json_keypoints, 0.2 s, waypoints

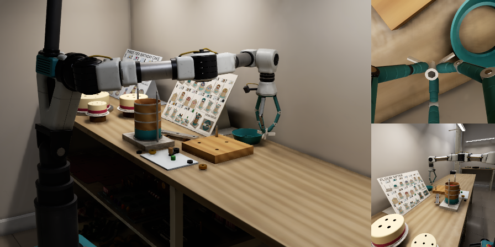R 756 -385 80, 1 0 -100, 91 41 1, 13, tips 0 -15 198, 10 6 198, -11 8 198. Base. Camera -807 -1788 674, 61 75 -26, 78 -63 0
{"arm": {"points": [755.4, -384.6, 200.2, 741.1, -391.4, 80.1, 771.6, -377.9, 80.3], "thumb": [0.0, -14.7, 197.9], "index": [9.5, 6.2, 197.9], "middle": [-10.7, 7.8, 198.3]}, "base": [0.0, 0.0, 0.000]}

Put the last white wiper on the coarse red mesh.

{"arm": {"points": [709.7, -337.4, 224.7, 701.8, -341.9, 104.6, 719.5, -332.5, 104.8], "thumb": [0.0, 1.3, 191.9], "index": [-8.5, -5.8, 189.9], "middle": [6.8, -6.6, 190.2]}}
